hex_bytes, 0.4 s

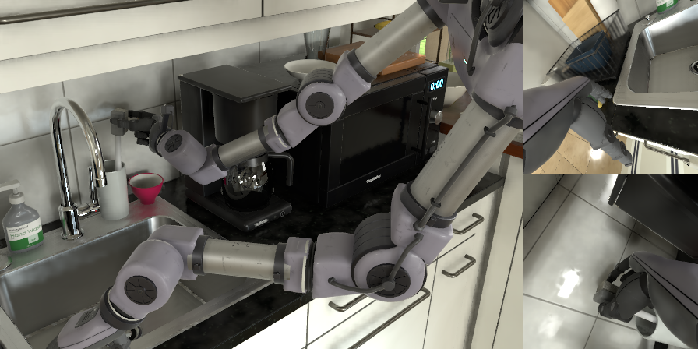R -323 468 1262, -96 -9 26, 24 16 96, 21, tips 15 22 124, 23 70 125, 5 45 64, -12 43 56, -28 40 51. L -249 651 666, 0 100 0, 99 0 -15, 96, tips 15 12 123, 26 -105 124, 5 -106 125, -16 -106 122, -40 -102 103. Base. Camera 725, 0 43 90, 100 0 0

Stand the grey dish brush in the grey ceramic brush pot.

800800800800800800ACF8017A980080D8618018007F486A7FF7EA84D80B7E085A800800800800800800000800800800800800800800800800800800800800800800800800800
